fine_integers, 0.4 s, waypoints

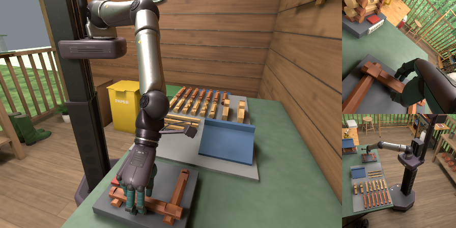R 272 -667 49, 0 -1 -100, -41 -91 1, 33, tips 15 22 125, 24 70 126, 6 70 126, -10 41 60, -22 39 53. Base. Camera 305 -966 438, 9 89 -45, 100 -9 2
27200,-66655,4880,30654,-6499,101,3290,1484,2228,12472,2412,7042,12560,603,6994,12559,-1021,4052,5953,-2163,3928,5294,0,0,0

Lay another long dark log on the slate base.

27402,-66417,7120,30669,-6432,93,3158,1489,2332,12468,2405,6995,12594,600,7032,12562,-1024,4064,6279,-2141,3901,5727,-3,17,0
